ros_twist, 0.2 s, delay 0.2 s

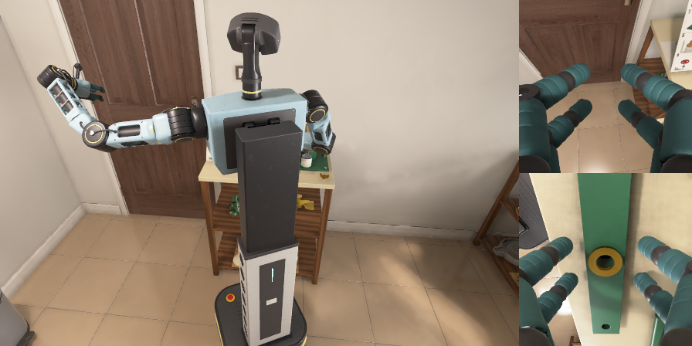R 400 -168 32, -1 0 -100, 87 -49 -1, 54, tips 19 -35 131, 19 35 131, -19 35 131, -19 -35 131. L 551 535 475, 70 -44 -56, -53 -85 1, 25, tips 19 20 131, 19 -21 131, -19 -21 131, -19 20 131. Base. Camera -848 289 907, 78 -27 -56, -33 -94 0

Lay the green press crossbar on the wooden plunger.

right_twist: {linear: {x: 0.002, y: 0.001, z: -0.010}, angular: {x: 0.00, y: 0.00, z: 0.00}}
right_gripper: {position: 0.033}
right_thumb: {thumb_x: 0.000, thumb_y: 0.032, thumb_z: -0.006}
right_index: {index_x: 0.000, index_y: -0.048, index_z: -0.011}
right_middle: {middle_x: 0.000, middle_y: -0.048, middle_z: -0.006}
right_ring: {ring_x: 0.000, ring_y: 0.048, ring_z: -0.011}
left_twist: {linear: {x: 0.000, y: 0.000, z: 0.000}, angular: {x: 0.00, y: 0.00, z: 0.00}}
left_gripper: {position: 0.024}
left_thumb: {thumb_x: 0.000, thumb_y: 0.000, thumb_z: 0.000}
left_index: {index_x: 0.000, index_y: 0.000, index_z: 0.000}
left_middle: {middle_x: 0.000, middle_y: 0.000, middle_z: 0.000}
left_ring: {ring_x: 0.000, ring_y: 0.000, ring_z: 0.000}
cmd_vel: {linear: {x: 0.000, y: 0.000}, angular: {z: 0.00}}
